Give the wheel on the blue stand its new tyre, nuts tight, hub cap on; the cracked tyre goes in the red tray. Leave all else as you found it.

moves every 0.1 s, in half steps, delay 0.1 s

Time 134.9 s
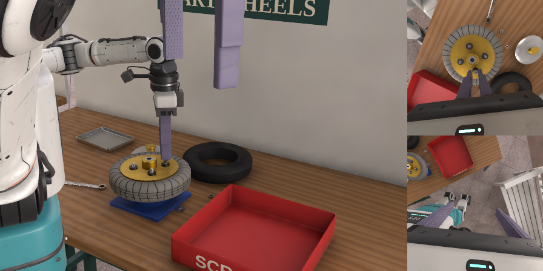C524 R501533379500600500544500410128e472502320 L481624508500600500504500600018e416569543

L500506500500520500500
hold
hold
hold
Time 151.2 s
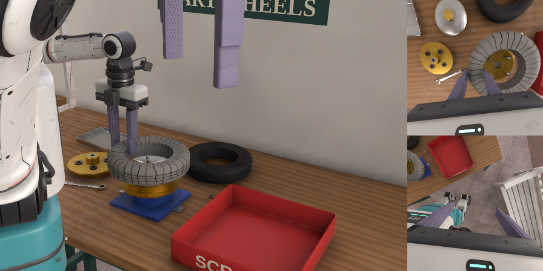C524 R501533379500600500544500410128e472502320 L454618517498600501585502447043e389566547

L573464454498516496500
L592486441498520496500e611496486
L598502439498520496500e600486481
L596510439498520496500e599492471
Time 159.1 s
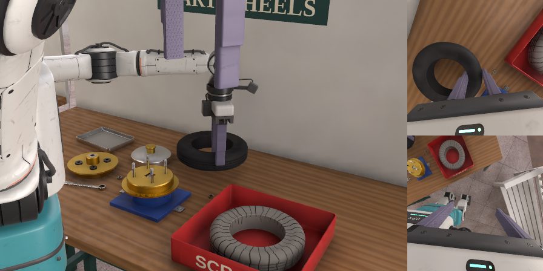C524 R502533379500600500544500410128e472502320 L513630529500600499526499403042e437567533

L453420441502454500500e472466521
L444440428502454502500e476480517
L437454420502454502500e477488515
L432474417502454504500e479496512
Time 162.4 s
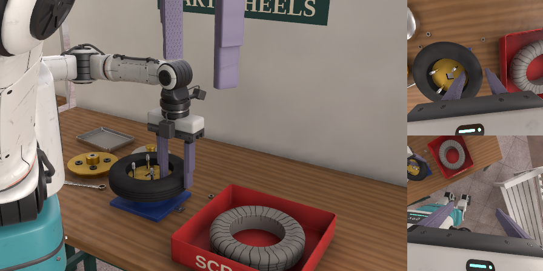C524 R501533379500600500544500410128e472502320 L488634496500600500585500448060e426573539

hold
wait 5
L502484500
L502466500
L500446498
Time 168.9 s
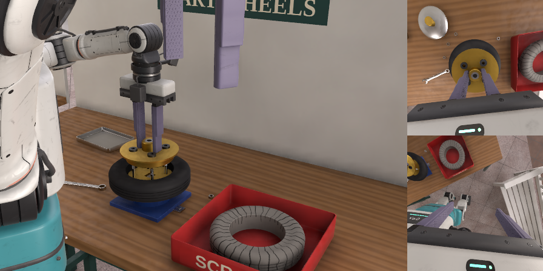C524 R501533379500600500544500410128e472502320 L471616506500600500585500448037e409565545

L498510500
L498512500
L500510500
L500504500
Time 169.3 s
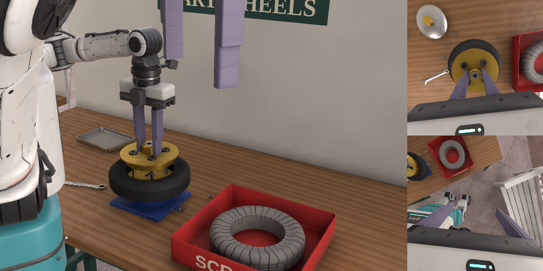C524 R501533379500600500544500410128e472502320 L471619506500600500585500448037e409567545

hold
hold
L498506500
L498516500
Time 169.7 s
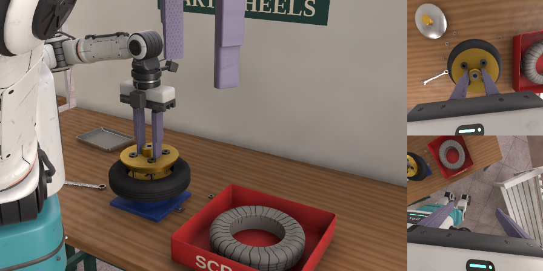C524 R501533379500600500544500410128e472502320 L471620506500600500585500448037e408567545

L498516500
L500510500
L500502500
L500498500
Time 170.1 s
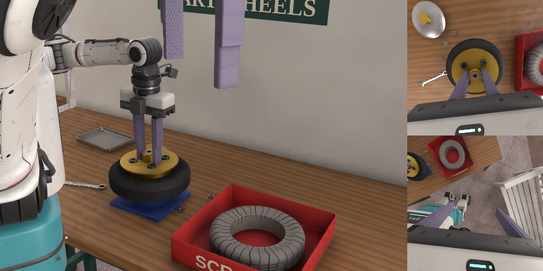C524 R501533379500600500544500410128e472502320 L471624507500600500585500448037e408568545

hold
hold
hold
L500498498
L502502498
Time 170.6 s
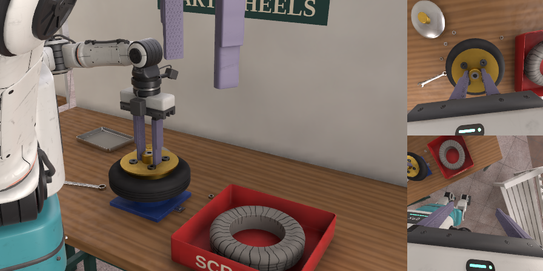C524 R501533379500600500544500410128e472502320 L471625507500600500585500448037e408569545

L502508498
L500510498
L500510500
L500506500
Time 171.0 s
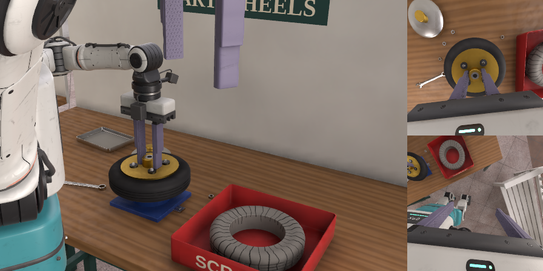C524 R501533379500600500544500410128e472502320 L471628506500600500585500448037e408570545

hold
hold
L500500498500500500529
hold
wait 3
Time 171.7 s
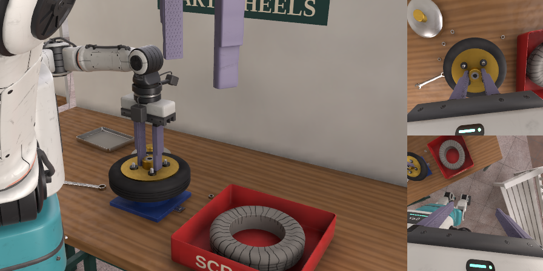C524 R501533379500600500544500410128e472502320 L471628506500600500585500448046e408570545

hold
hold
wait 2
L500492500
L500480502
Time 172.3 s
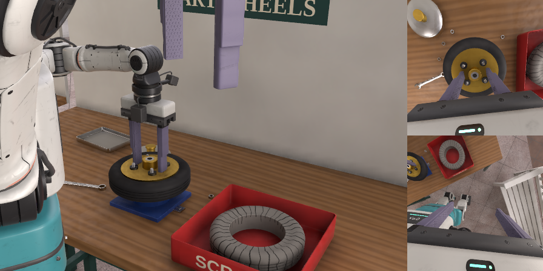C524 R501533379500600500544500410128e472502320 L471628506500600500585500448066e408570545

L500468500
L499460506500498500462
L490458535500484500500
L482464570500470500500e449474512
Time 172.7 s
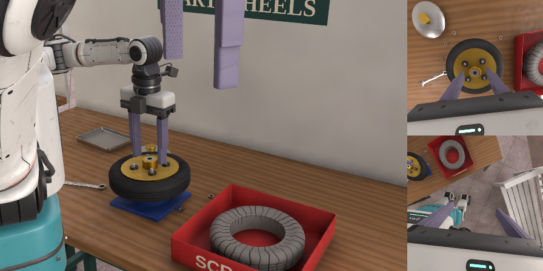C524 R501533379500600500544500410128e472502320 L471621508500600500586500450065e406567546

L476490593500462500500
L473516606500458500500
L473540606500458500500
L475560597502458500500
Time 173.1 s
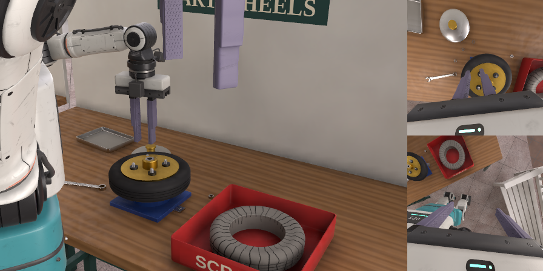C524 R501533379500600500544500410128e472502320 L465620529500600499597500477028e391566547

L480578575502458500500
L487590550502462500500
L495582525502478500500
L499566506
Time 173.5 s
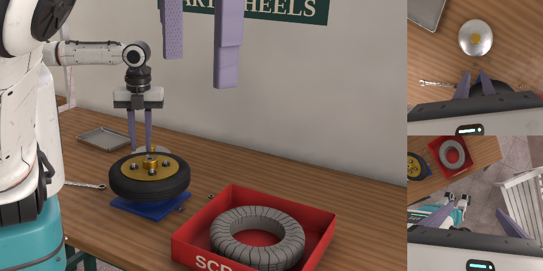C524 R501533379500600500544500410128e472502320 L461638543500600500600500507028e386570546

L502546498
L500530498
L500516500
hold
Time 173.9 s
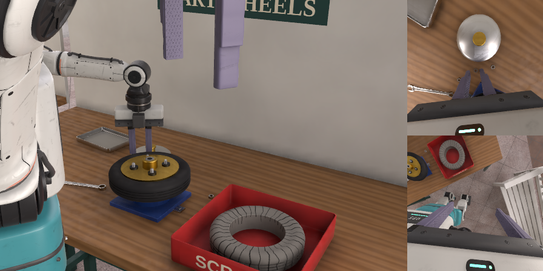C524 R501533379500600500544500410128e472502320 L461648543500600500600500507028e386572546

L500500500
hold
L500502500
L502512500
L502524500
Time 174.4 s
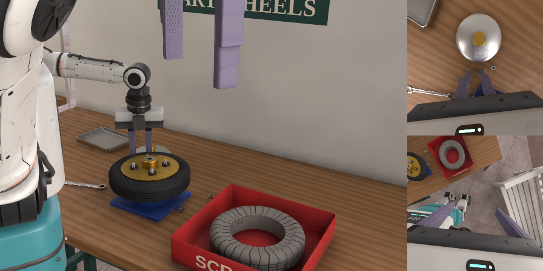C524 R501533379500600500544500410128e472502320 L461649543500600500600500507028e386572546

L502524500
L502516502500500500472
hold
L500502500
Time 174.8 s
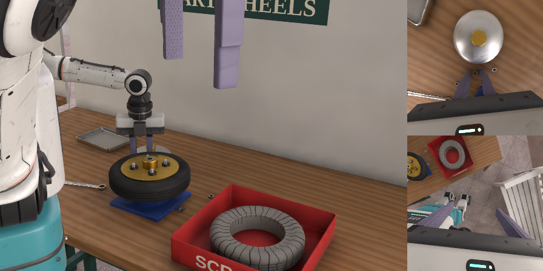C524 R501533379500600500544500410128e472502320 L461653543500600500600500507018e387573546

hold
hold
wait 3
L500484500
L500462500500498500500
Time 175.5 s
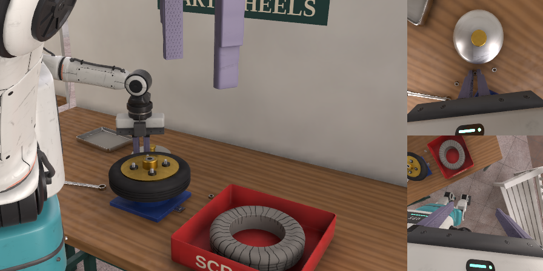C524 R501533379500600500544500410128e472502320 L461652543500600500600500507012e387573546

L502434496500494500500e496478502
L505412487500490500500e502470504
L507400471500486500500
L511400451498486502500
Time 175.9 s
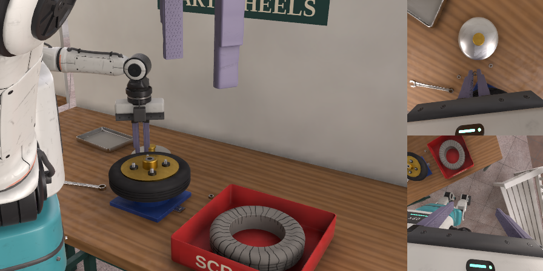C524 R501533379500600500544500410128e472502320 L462636541501600501599499513012e387568547

L520420423498486502500
L526446405500484500500
L524474409500486500500
L518494424498490500500
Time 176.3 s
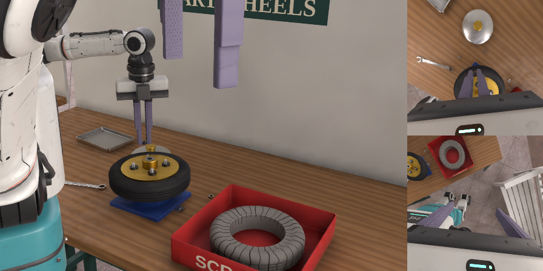C524 R501533379500600500544500410128e472502320 L467621524500600501597499525012e398566547

L509502457
L504502485
hold
hold
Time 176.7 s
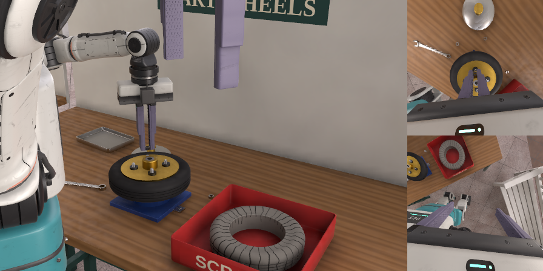C524 R501533379500600500544500410128e472502320 L469621516500600500596500528012e401566547

L500512502
L500522502
L498526500
L500524500
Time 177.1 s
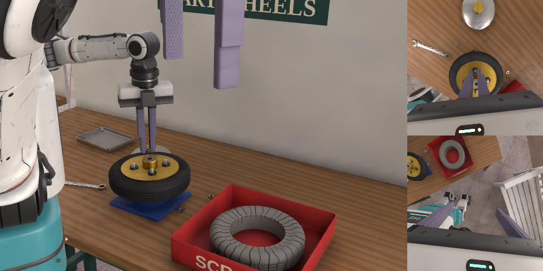C524 R501533379500600500544500410128e472502320 L469624516500600500596500528012e401568546

L500514500
hold
hold
L500504500500548500500
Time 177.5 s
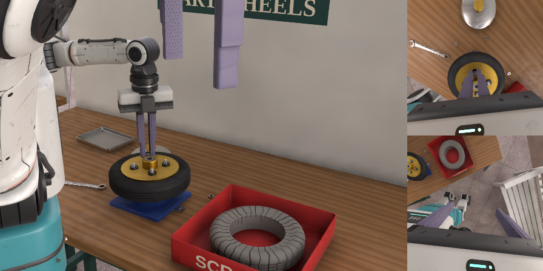C524 R501533379500600500544500410128e472502320 L469626516500600500596500528012e401568546

L500504500500596500500
L500504500500612500500e498496500
L500504500500614500500
L500504500500614500500
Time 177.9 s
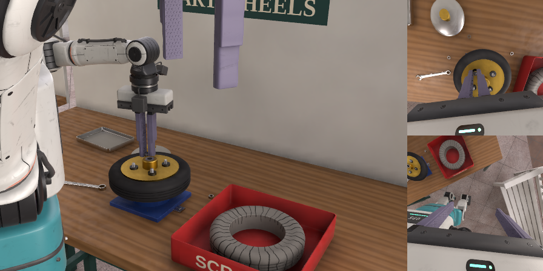C524 R501533379500600500544500410128e472502320 L469626516500600500587500451012e400568547

L500504500500614500500
L500504500500614500500
L500504500500614500500e500498500
L500504500500616500500
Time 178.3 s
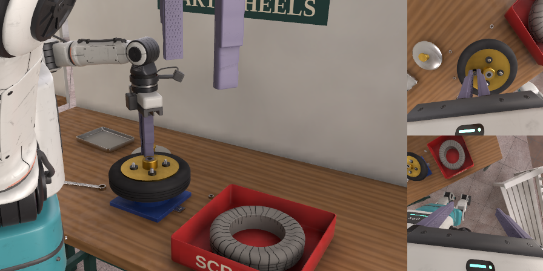C524 R501533379500600500544500410128e472502320 L469626516500600500520500402012e400568546

L500504500500616500500
L500504500500614500500
L500504500500614500500e502494500
L500504500500614500500
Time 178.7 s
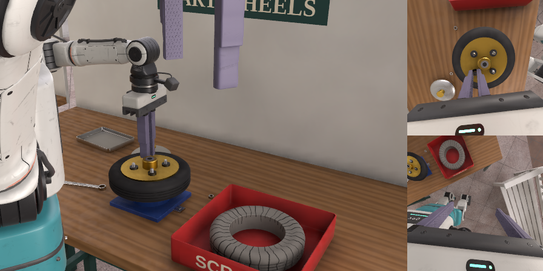C524 R501533379500600500544500410128e472502320 L469626516500600500437500422012e401567547

L500504500500614500500
L500504500500614500500
L500504500500614500500
L500504500500614500500e500498500
